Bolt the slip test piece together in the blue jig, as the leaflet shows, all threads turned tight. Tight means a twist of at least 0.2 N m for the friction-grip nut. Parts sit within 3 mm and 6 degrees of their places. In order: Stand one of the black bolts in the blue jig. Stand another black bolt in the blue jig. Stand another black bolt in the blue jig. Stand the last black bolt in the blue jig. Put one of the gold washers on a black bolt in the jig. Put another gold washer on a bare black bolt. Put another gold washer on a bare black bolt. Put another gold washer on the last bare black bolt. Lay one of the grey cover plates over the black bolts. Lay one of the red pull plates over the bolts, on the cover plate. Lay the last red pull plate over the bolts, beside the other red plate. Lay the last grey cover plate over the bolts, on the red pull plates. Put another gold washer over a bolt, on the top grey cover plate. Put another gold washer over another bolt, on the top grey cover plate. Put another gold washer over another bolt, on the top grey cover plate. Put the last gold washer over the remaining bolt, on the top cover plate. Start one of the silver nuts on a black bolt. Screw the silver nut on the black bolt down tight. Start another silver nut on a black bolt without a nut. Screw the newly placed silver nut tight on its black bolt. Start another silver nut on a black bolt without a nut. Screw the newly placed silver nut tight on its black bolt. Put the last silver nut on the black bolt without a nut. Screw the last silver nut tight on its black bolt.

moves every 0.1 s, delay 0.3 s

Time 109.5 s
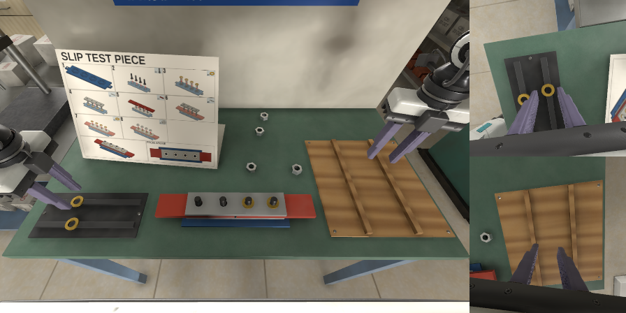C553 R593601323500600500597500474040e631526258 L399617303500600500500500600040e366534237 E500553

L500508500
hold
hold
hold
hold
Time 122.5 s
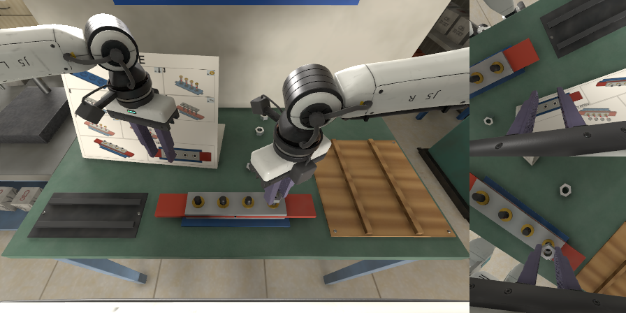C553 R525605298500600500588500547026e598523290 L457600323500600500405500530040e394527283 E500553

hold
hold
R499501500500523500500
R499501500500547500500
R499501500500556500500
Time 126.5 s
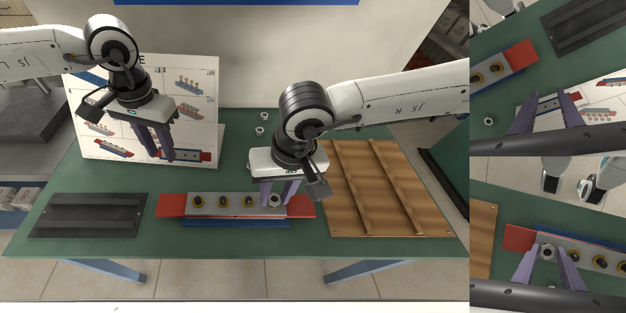C553 R525611298500600500400500491038e598525291 L457600323500600500405500530040e394527283 E500553

R500500500500442500500
R500500500500442500500e499499500
R500500500500442500500
R500500500500442500500
R500500500500442500500
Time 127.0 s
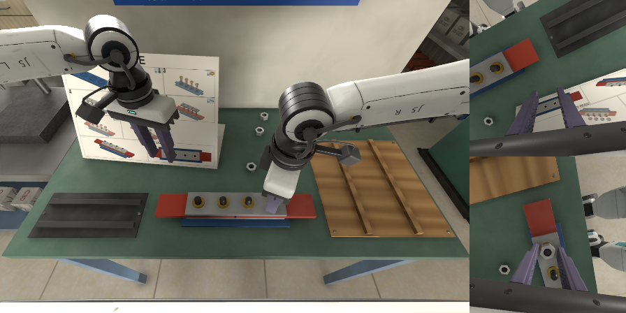C553 R525611298500600500472500404038e598526291 L457601323500600500405500530040e394527283 E500553

R500500500500441500500e499498500
R500500500500441500500
R500500500500442500500
R500500500500442499500
R500500500500442499500e498498501
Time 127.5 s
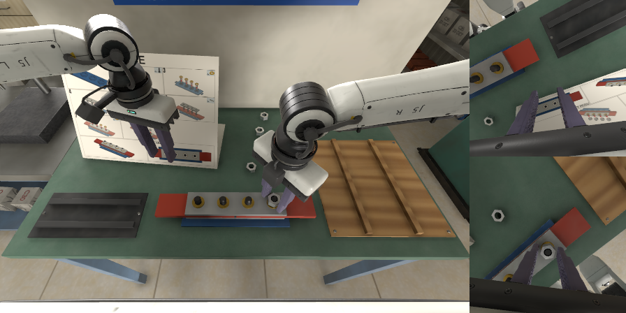C553 R525611298500600500564500423038e598525291 L457600323500600500405500530040e394527283 E500553

R500500500500442500500
R500500500500442500500
R500500500500442500500
R500500500500446500462e499498500
R500500500500466500500
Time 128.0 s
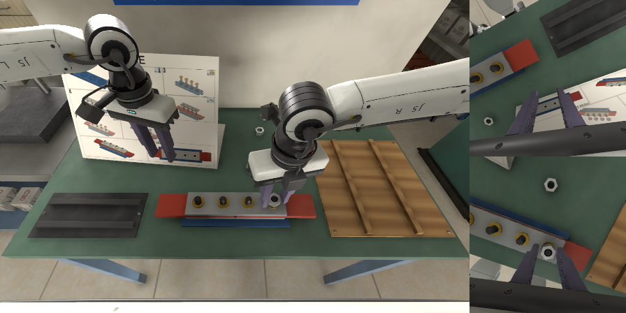C553 R525611298500600500595500532038e598525291 L457600323500600500405500530040e394527283 E500553

R500500500500487500500
hold
hold
hold
R500500500500505500500
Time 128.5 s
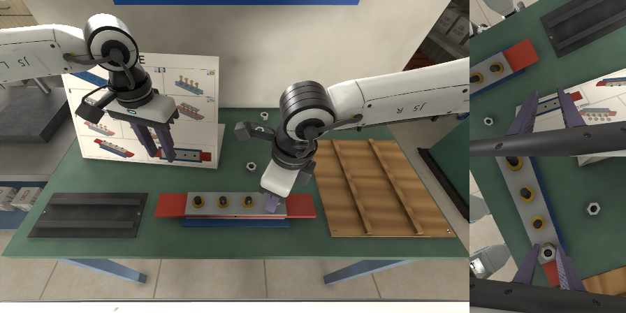C553 R525611298500600500548500588026e598525291 L457600323500600500405500530040e394527283 E500553

R500500500500525500500
R500500500500546500500
R500500500500556500500
R500500499500558500500e499498500
R500500499500558500500
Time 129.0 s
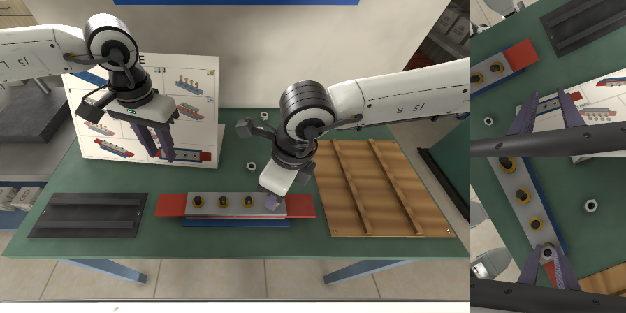C553 R525611298500600500561500579026e598525291 L457600323500600500405500530040e394527283 E500553

R500500499499558500500
R500500499499558500500
R499500499500558500500e498497501
R499500499500558500500
R499500499499558500500
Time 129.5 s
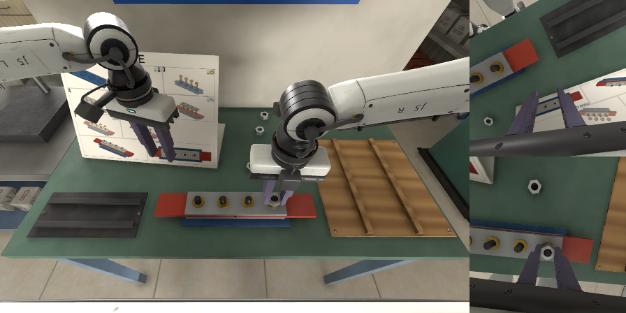C553 R525610298500600500599500485026e598525291 L457600323500600500405500530040e394526283 E500553

R499500500499559501500
R499500500500559501500
R499500500500558500500e501498500
R499500500500558500500
R499500500500558501500
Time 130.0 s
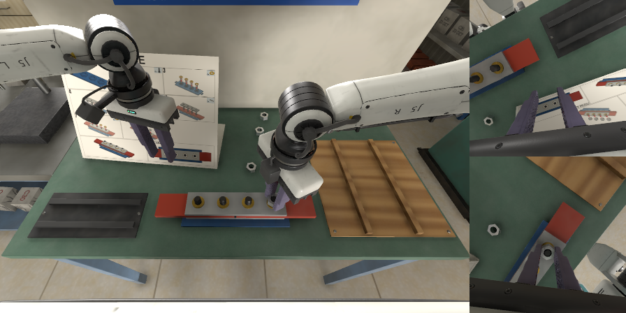C553 R525611298500600500532500405026e598525291 L457600323500600500405500530040e394527283 E500553

R499500500500558501500
R499500500500558501500e499500500
R499500500500559500500
R499500500500559500500
R499500501500558501500e501499499
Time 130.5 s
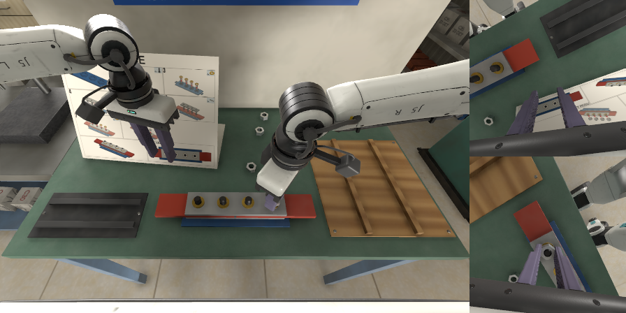C553 R525611298500600500431500428026e598526291 L457600323500600500405500530040e394527283 E500553

R500500501501558501500
R500500501501558500500
R500500501500558500500
R500500501500555500512
R500500500501535500500e500498500
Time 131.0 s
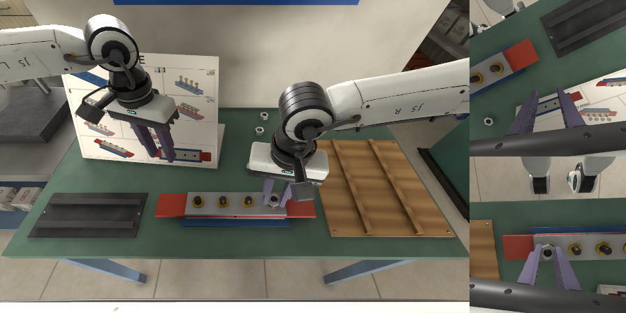C553 R525611298500600500404500528026e598525291 L457600323500600500405500530040e394527283 E500553

hold
hold
R500500501500500500500
hold
hold
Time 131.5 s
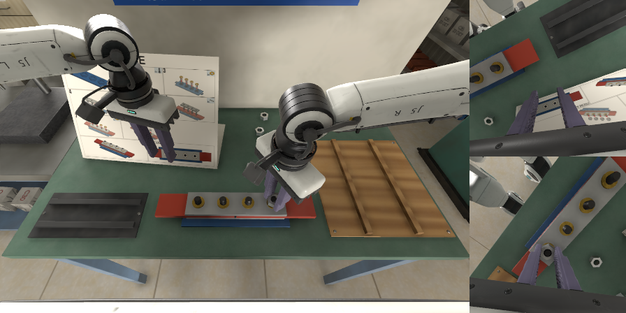C553 R525611298500600500448500585026e598526291 L457600323500600500405500530040e394527283 E500553

hold
R500500499500475500500
R500500499500451500500
R500500500500443500500
R500500501500442500500e499497500
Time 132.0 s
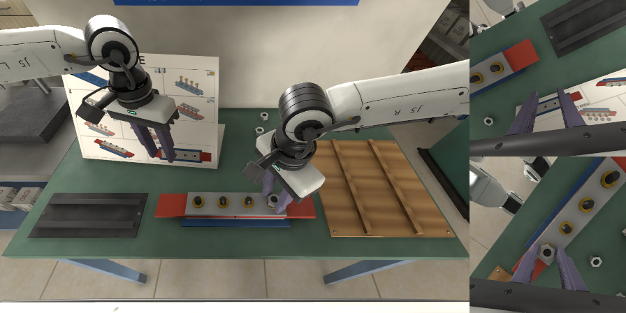C553 R525611298500600500445500583038e598526291 L457601323500600500405500530040e394527283 E500553

R500500501500442500500
R500500500500442500500
R500500499500442500500
R500500499500442500500e500498500
R500500500500442500500
